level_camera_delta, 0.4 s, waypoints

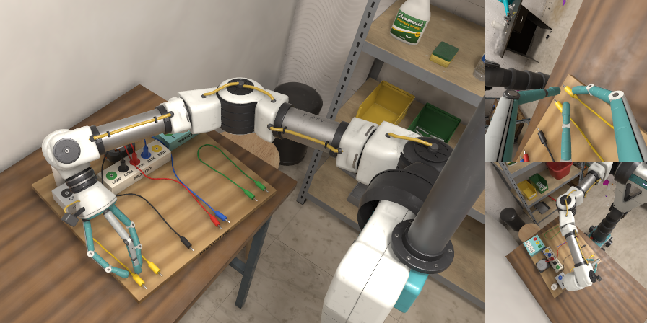R -114 929 504, 52 70 -49, -51 71 48, 25, tips 0 -19 199, 17 9 200, -17 10 200. Camera 1807, 10 74 67, 99 -13 0

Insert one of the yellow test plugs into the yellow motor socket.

R500505501501500501497t500502501i498499500m502499500
